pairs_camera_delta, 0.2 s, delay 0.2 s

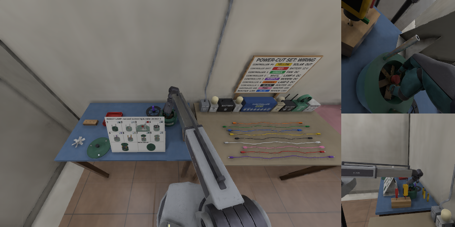R -20 11 1044, -13 52 85, -32 79 -53, 13, tips 15 24 122, 16 71 123, 7 32 72, -8 28 67, -17 31 58. Base. Camera 893, 0 -64 -77

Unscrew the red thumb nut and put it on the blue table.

position x=+0 y=+0 z=+0 rotation rx=+0.5 ry=+10.4 rz=+12.3 grip=+6 thumb thumb_x=+0 thumb_y=-2 thumb_z=+0 index index_x=+0 index_y=+3 index_z=+0 middle middle_x=+0 middle_y=+4 middle_z=+12 ring ring_x=+0 ring_y=+2 ring_z=+7 little little_x=-1 little_y=+1 little_z=+8 | base forward=+0 left=+0 turn_left=+0.0
